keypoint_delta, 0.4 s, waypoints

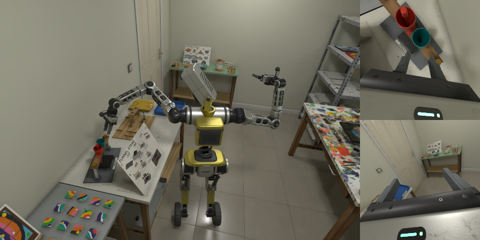R 641 604 1569, -35 9 93, 93 14 34, 110. L -487 901 1200, -31 91 -27, -66 0 75, 45. Base. Camera 1929, 2 55 83, 100 -3 0

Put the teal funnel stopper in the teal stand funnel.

R500500500500500499500500500 L547520589503500550456501524 B500500500
